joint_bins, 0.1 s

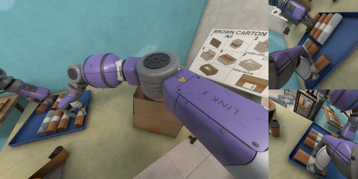R joints 127 -10 -107 55 125 -55 -38, 512 206 29, -2 -12 -99, -5 99 -12, 20, tips 15 14 124, 16 54 125, 6 45 63, -11 42 56. L joints 106 44 -55 37 95 -86 -108, 637 404 23, 30 15 -94, -1 99 16, 16, tips 15 -23 124, 15 -63 125, 6 -45 63, -10 -43 56. Torso joints 358. Base. Camera 191 -17 391, 78 -15 -60, -19 -98 0

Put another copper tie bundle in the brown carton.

128 133 139 134 117 121 134 0 128 128 128 128 128 128 128 128 128 128 128 128 133 129 128 127 127 124 128 3 128 128 128 128 128 128 128 128 128 128 128 128 128 128 128 128
